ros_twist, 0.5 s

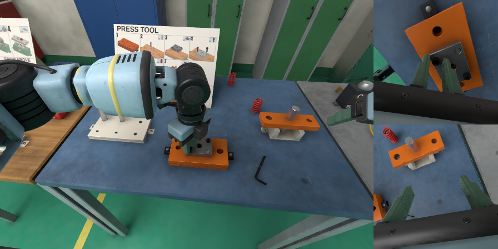R 489 -326 201, 54 -7 -84, -13 -99 0, 80. L 487 35 64, 0 0 -100, 81 -59 0, 21. Base. Head 7 46. Camera 196 10 457, 69 8 -72, 12 -99 0

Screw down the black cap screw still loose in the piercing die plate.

right_twist: {linear: {x: 0.000, y: 0.000, z: 0.000}, angular: {x: 0.00, y: 0.00, z: 0.00}}
right_gripper: {position: 0.080}
left_twist: {linear: {x: 0.000, y: 0.000, z: -0.001}, angular: {x: -0.01, y: 0.00, z: 2.00}}
left_gripper: {position: 0.021}
cmd_vel: {linear: {x: 0.000, y: 0.000}, angular: {z: 0.000}}
head: {pan: 0.00, tilt: 0.00}
